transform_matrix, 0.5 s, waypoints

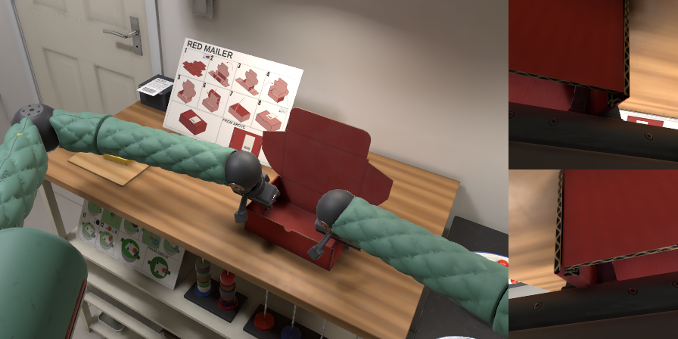R 771 -156 24, 49 -1 -87, 3 100 0, 9. L 778 74 31, 52 -1 -85, 2 100 0, 9. Base. Camera -3 -335 817, 69 39 -61, 52 -85 4
right matrix: -0.869 0.032 0.494 0.771 0.030 0.999 -0.012 -0.156 -0.494 0.004 -0.869 0.024; gripper: 0.009
left matrix: -0.852 0.023 0.523 0.778 0.019 1.000 -0.014 0.074 -0.523 -0.002 -0.852 0.031; gripper: 0.009
base: 0.000 0.000 0.000

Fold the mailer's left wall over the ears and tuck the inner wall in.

right matrix: -0.863 0.028 0.504 0.774 0.028 1.000 -0.006 -0.157 -0.504 0.009 -0.864 0.014
left matrix: -0.863 0.022 0.505 0.778 0.018 1.000 -0.013 0.074 -0.506 -0.002 -0.863 0.013; gripper: 0.007
base: 0.000 0.000 0.001
